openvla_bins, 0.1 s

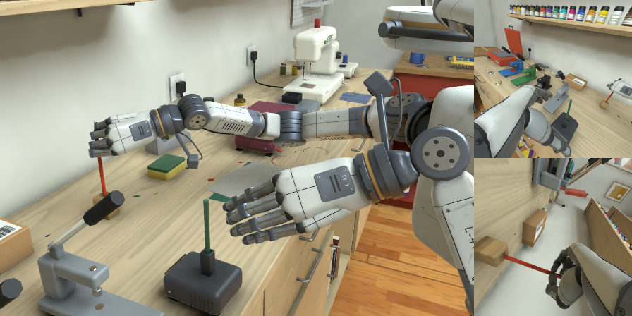R -299 -19 902, -88 16 45, -39 30 -87, 0, tips 17 35 106, 19 54 108, 7 43 68, -10 41 61, -22 40 55. L 44 61 585, -44 35 83, 86 -11 50, 96, tips 15 12 123, 21 -106 124, 4 -106 125, -13 -107 122, -28 -104 102. Camera 1407, 0 -91 -40

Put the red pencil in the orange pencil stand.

128 129 128 128 128 128 0 128 128 128 128 128 128 128 128 128 128 128 128 128 128 128 128 128 128 128 128 128 255 128 128 128 128 128 128 128 128 128 128 128 128 128 128 128
